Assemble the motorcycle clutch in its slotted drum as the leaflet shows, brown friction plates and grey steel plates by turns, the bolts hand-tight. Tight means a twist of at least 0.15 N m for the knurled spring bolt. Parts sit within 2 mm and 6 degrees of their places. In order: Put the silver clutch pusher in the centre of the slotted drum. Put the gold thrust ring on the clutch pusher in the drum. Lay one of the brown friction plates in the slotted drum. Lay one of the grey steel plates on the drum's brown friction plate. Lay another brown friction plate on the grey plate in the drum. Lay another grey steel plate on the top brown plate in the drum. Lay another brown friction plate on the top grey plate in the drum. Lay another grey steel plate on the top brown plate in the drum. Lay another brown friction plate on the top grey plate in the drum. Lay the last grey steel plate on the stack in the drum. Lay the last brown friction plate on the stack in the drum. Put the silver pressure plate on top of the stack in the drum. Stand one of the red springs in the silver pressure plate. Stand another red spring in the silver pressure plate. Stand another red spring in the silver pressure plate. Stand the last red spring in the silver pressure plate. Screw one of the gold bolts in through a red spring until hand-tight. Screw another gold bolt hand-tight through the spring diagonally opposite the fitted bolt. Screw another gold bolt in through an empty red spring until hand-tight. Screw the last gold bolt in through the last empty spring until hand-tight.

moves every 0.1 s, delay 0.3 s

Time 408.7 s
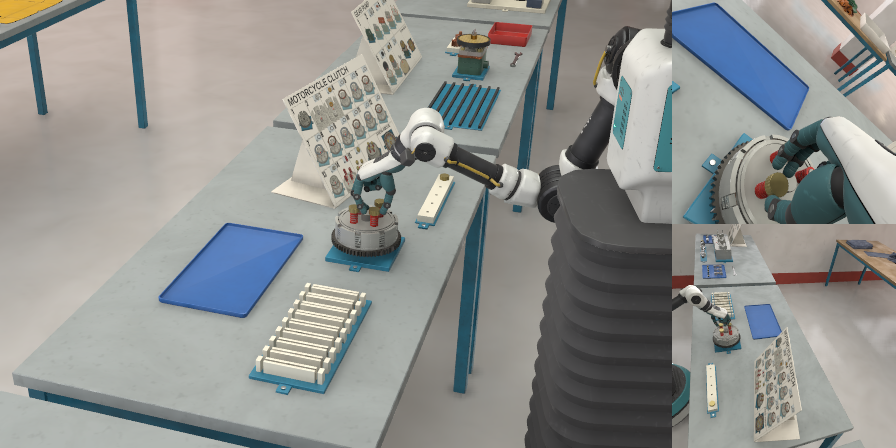C527 R520726713500600501401500516025t514526624i524567625m507566625r490541562l478540555e616705691

R501498500499438499500
R501498500499438499500
R501497499499438499500
R501497499498439499500
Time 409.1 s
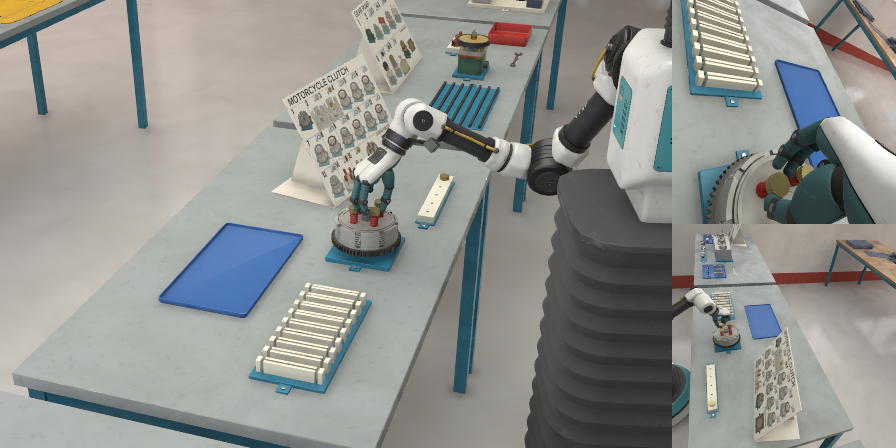C527 R520726713500600502420501441026t515526624i524567625m507567625r490540565l478539558e614699711

R501496498498452499500r500500501l500500501
R502496498499473499500
hold
R503497499500499500500
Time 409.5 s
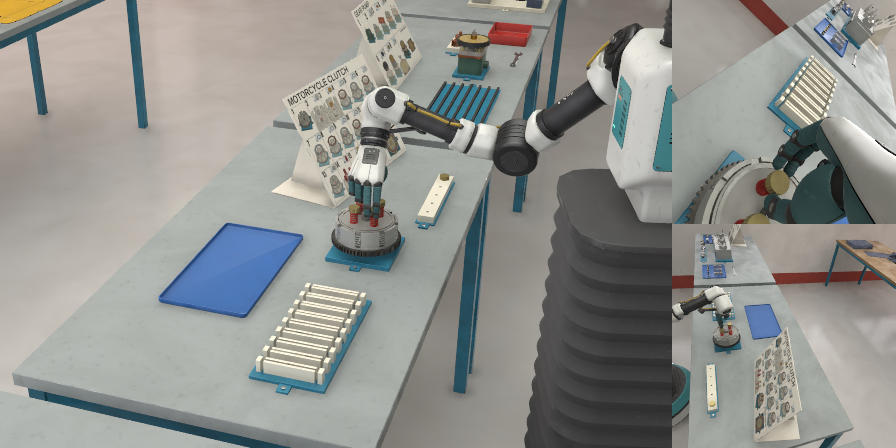C527 R520726713500600501488501401025t515526624i524567625m507567625r490540565l479539559e596688713

hold
R501498499
Rt500505500i500496500m500495500
R500498499500501500500
